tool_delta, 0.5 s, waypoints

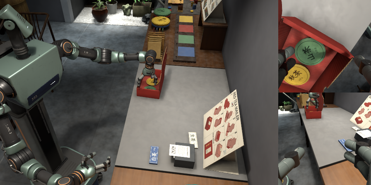R -196 1026 677, 48 31 82, 88 -12 -47, 69, tips 0 -44 146, 12 42 147, -12 42 146. L 45 1134 1366, -9 100 2, -96 -9 -28, 104, tips 0 62 146, 12 -60 147, -12 -60 147. Base. Camera 2054, -1 67 75, 100 1 0

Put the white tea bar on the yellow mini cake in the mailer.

R499501499500500500500t500500500i500500500m500500500 L639544499497501525499i500500500m500500500 B500500500
